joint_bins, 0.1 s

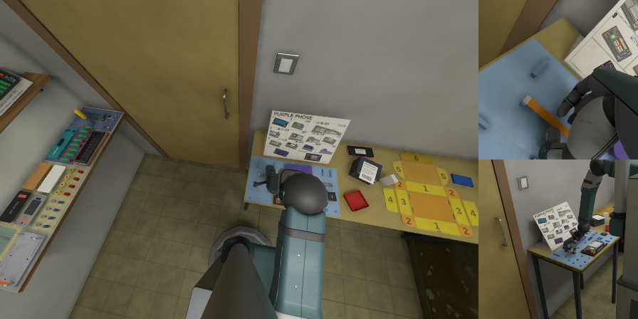R joints -91 69 99 -25 1, 37 553 4, -1 0 -100, 0 100 0, 9, tips 17 29 107, 18 64 108, 6 43 74. Torso joints 802. Base. Head 100 66. Camera -71 232 908, -7 40 -91, 98 18 0

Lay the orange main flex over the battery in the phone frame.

128 128 128 128 128 13 128 131 128 129 124 128 128 128 128 128 128 128 128 128 128
